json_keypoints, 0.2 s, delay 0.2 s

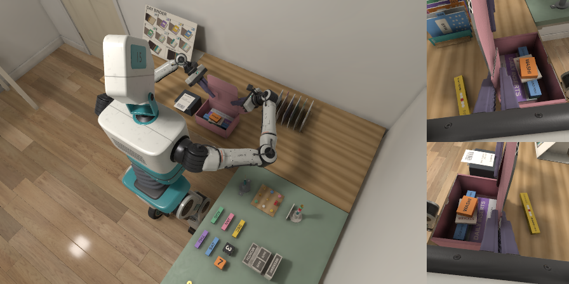R 532 -112 157, 0 77 -64, 100 0 0, 2. L 527 17 150, -1 -76 -64, -100 1 0, 8. Base. Camera -302 -634 1382, 40 33 -86, 56 -83 -6
{"right": {"points": [531.9, -204.3, 234.5, 521.0, -112.5, 157.3, 542.5, -112.4, 157.4]}, "left": {"points": [528.1, 109.1, 226.9, 513.4, 17.5, 149.5, 541.5, 17.3, 149.5]}, "base": [0.0, 0.0, 0.000]}

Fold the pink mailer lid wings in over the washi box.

{"right": {"points": [531.8, -204.8, 235.0, 495.2, -112.9, 157.8, 568.8, -112.8, 158.0]}, "left": {"points": [527.8, 108.9, 227.0, 517.6, 17.2, 149.6, 537.6, 17.2, 149.6]}}
